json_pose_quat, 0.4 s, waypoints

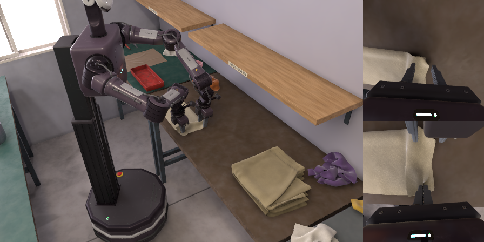R 408 -18 22, 10 14 -99, 56 -83 -6, 2. L 516 27 37, -11 9 -99, 49 -86 -13, 42. Base. Camera 551 -1492 1176, -8 80 -59, 100 5 -7
{"right": {"position": [0.408, -0.018, 0.022], "rotation": [0.053, -0.954, -0.287, -0.067], "gripper": 0.002}, "left": {"position": [0.516, 0.027, 0.037], "rotation": [0.057, -0.965, -0.254, 0.040], "gripper": 0.042}, "base": [0.000, 0.000, 0.000]}

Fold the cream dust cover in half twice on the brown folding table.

{"right": {"position": [0.408, -0.019, 0.021], "rotation": [0.054, -0.954, -0.287, -0.067], "gripper": 0.005}, "left": {"position": [0.516, 0.027, 0.033], "rotation": [0.058, -0.965, -0.254, 0.040]}}
